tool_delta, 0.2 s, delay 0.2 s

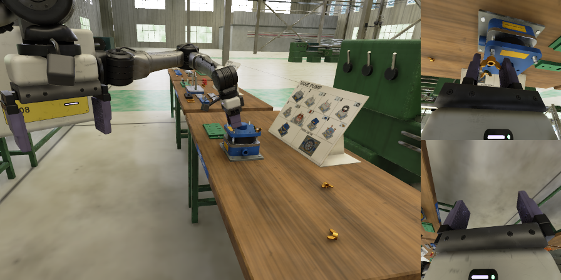R -203 125 349, 0 100 0, -72 0 -70, 94. L 98 289 946, 25 97 5, -20 0 98, 39. Camera 1256, 1 36 93, 100 -2 0

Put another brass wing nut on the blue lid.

R500500500500500500500 L501500502500500500462
